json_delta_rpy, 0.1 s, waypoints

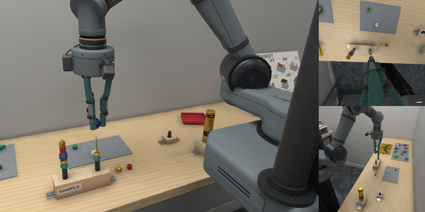R 371 365 1060, -1 0 -100, 74 -67 -1, 19. Camera -275 536 1393, 80 -45 -39, -47 -88 6

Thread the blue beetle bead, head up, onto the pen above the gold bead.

{"arm": {"position": {"x": 1.4, "y": 0.7, "z": -28.4}, "rotation": {"roll": 0.1, "pitch": -0.4, "yaw": 4.6}, "grip": 0.12}}
